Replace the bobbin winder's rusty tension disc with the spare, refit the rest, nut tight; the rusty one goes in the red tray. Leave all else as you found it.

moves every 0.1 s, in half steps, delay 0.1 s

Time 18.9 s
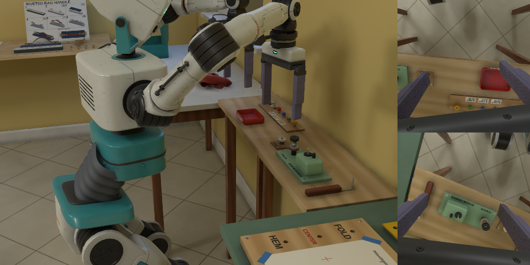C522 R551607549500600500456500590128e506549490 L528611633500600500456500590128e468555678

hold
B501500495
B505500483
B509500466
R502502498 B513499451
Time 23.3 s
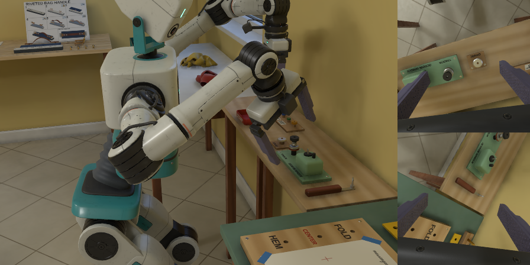C522 R553610507533582547574446541128e471596452 L553611597500600500493500600128e515554661

R509520550517520532500e559524509
R507516555513522536500e565512515 Le499498498
R506516553508522535500e563502516
R503512546502520533500e558494518 Le499500498
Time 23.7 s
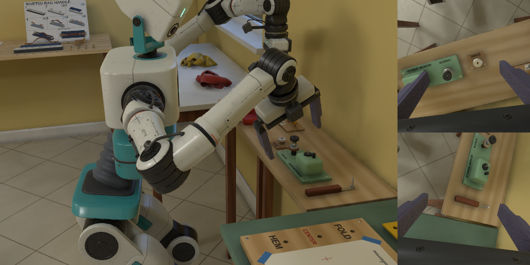C522 R554614517521583551589462525128e485599456 L554611597500600500493500600128e515554661

R501510543495520532500e557484521 Le501500497
R501508538491522530500e552476524
R499506532488524527500e547470524
R498502526484524525500e544462526
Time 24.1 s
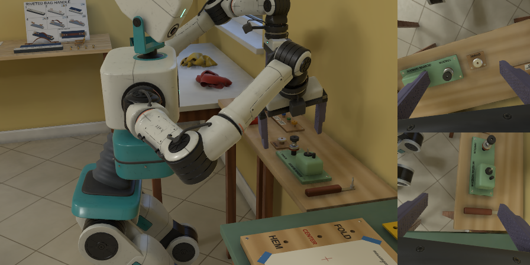C522 R555616526509589545598485510128e497594461 L554610597500600500493500600128e515554661

R499498519481524520500e537458525
R498496513479524516500e532460526
R499494507478526514500e527458524
R501494502477526512500e522456524
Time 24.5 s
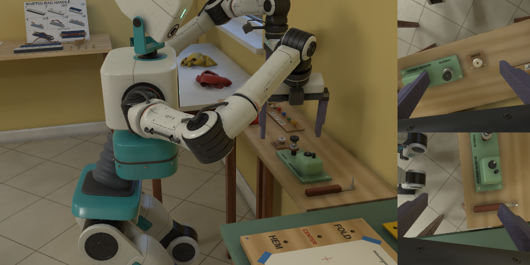C522 R554616530501596527599502490128e504585466 L553610597500600500493500600128e515554660

R501492497478524510500e517458523
R500490496481524506500e511462519
R501488493481522503500e508464519
R500488491482520501500e504468516
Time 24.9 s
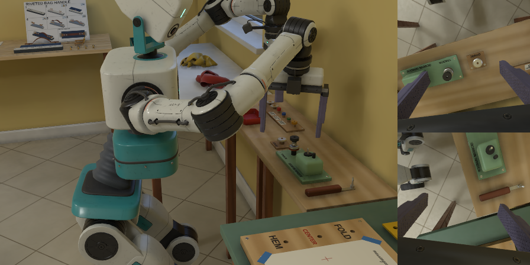C522 R554613529499599512596504471128e507576471 L553611597500600500493500600128e515554661

R500490491485518501500e503472514
R500492491487514501500e502476512
R501492493491512500500e500480509
R500494496493508499500
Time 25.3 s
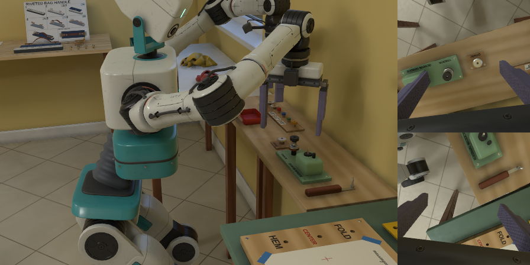C522 R554612527500600502592501461128e507571474 L553611597500600500493500600128e515554661

R501496497
R502498499499502498500
R500500500
R500500500500500500500
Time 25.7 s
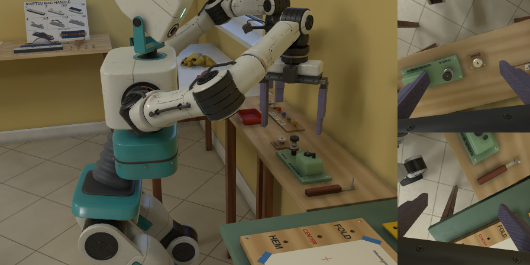C522 R554611527501600500591500458128e507570474 L553611597500600500493500600128e515554661

R500500500
R500500500500500500460 L500500500500500500460
R501504511501512502460 L499504510500500500460
R504506523501526502460 L498512522500500500460
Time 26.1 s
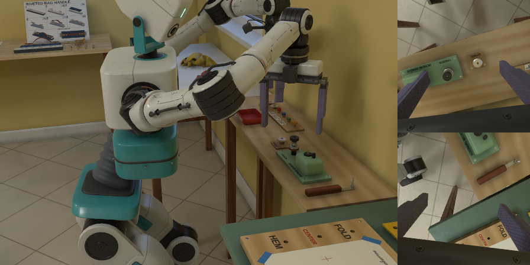C522 R554611527500600500589500454128e508570474 L553611598500600500493500600128e515554661

R511512544498546501500 L496522539
R516516562500568500464e526478538 L493530554500500500460
R521522580500588500500e531474549 L493536570500500500460
R522524590500602500500e538474561 L491540580500500500460
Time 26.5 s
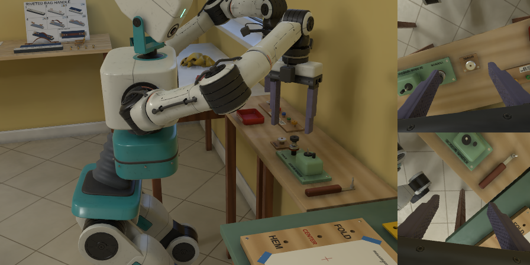C522 R558615540499600500557500418079e514566483 L552617609500600500493500600087e513557673

R523528597500608500500e538474570 L492544584500500500460
R524528598499610498500 L492546584501500502481
R524526598499610498500 L492540577
R525528596502610499500 L492534568
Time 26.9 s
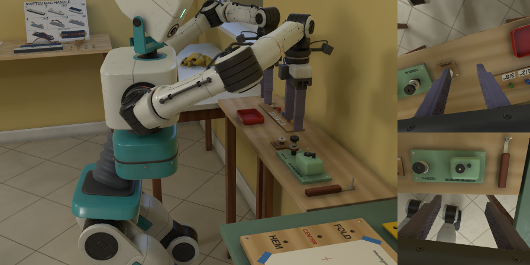C522 R562620559499600499488499401080e522560500 L550626625500600500493500600047e508563690

R521532589502612499500 L494526551
R519538581499610498500e517488577 L496518534
R517546564500604500500e513494566 L498510517
R513552548502596499500
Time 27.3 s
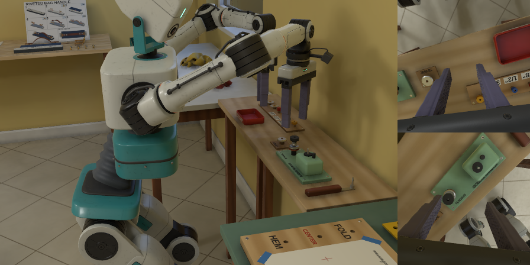C522 R567628578499600499419499442080e526559517 L549631635500600500492500600046e505566696

R507546526501574497500
R504534511500550500500
R500518504500526500500
R500508500
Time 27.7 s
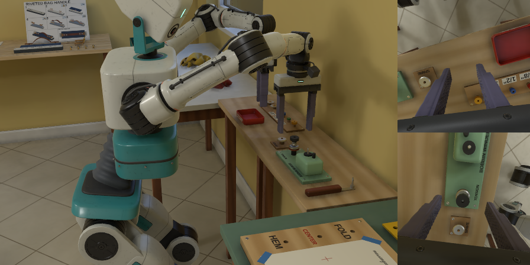C522 R568637583499600500401499489080e528560521 L549631635500600500493500600046e505566696

hold
hold
R500504500500512500464
R501508502500524500500
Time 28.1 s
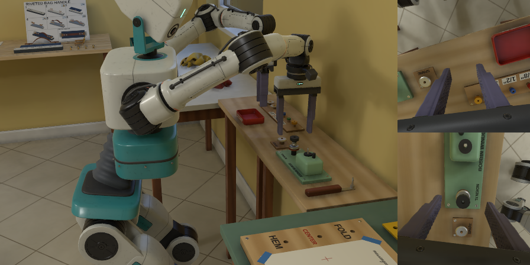C522 R568637583499600500401499490080e528560521 L549631635500600500493500600046e505566696

R499514503500528500500
R500516500500528500500
R500518500500524500500
R500518500500518500500
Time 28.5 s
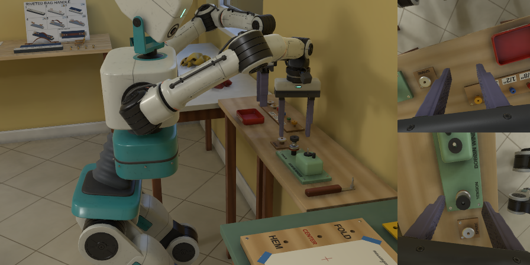C522 R568641583499600500401499513044e528560522 L549631635500600500493500600046e505566696

R500512500500510500500
hold
hold
R500500500500500500460
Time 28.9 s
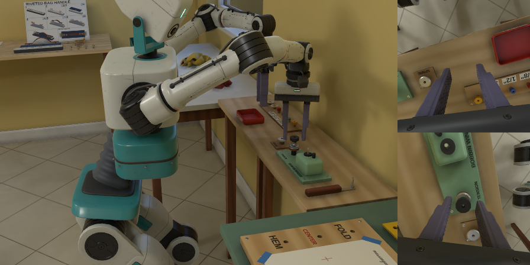C522 R568642583499600500402499518044e528560522 L549631635500600500493500600046e505566696

R500500500500500500460
R500500500500500500460
hold
R500500500500500500468
hold
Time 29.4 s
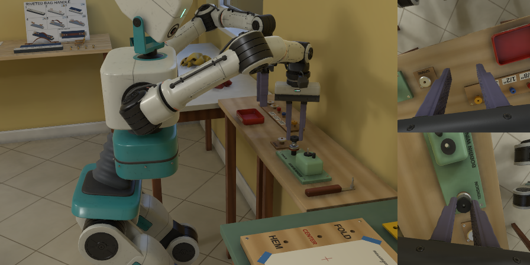C522 R568643583500600500402500518025e528560522 L549631635500600500493500600046e505566696

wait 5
R498500501500464500500
R498500501500428500500
R498500501500404500500
R498500501501388502500
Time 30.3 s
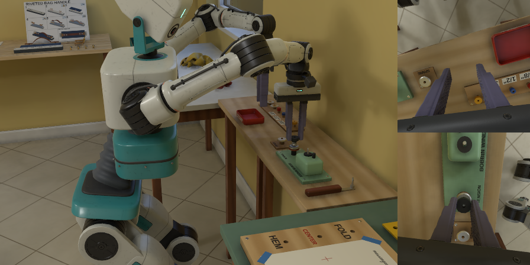C522 R568643583500600500404500473025e529563521 L549631635500600500493500600046e505566696

R498500501501382502500
R498500501503382501500
R498500501501382502500
R498500501501382502500e505516493
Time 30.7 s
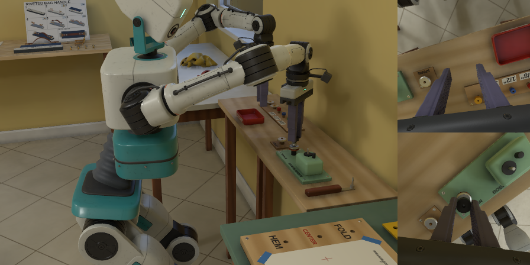C522 R568642583500600500461500408025e531568519 L549631635500600500493500600046e505566696

R497500499501382502500
R497500499501382502500
R497500499501382502500
R497500499501382502500
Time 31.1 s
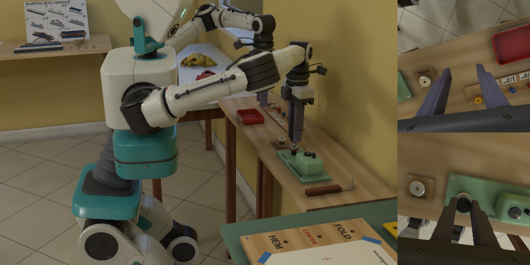C522 R568642584500600500557500418025e533572517 L549631635500600500493500600046e505566696

R497500499501382502500
R497500499501382502500
R497500499501382502500e504512498
R497500499501382502500
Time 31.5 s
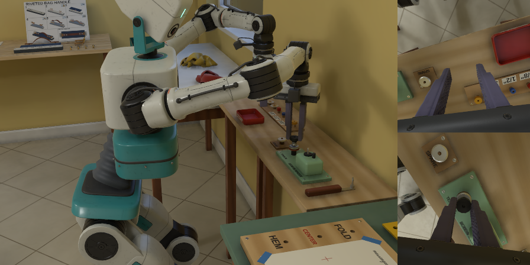C522 R568642584500600500598500482025e534575517 L549631635500600500493500600046e505566696

R497500499501382502500
R497500499501382502500
R497500499501384502500
R497500499501384502500
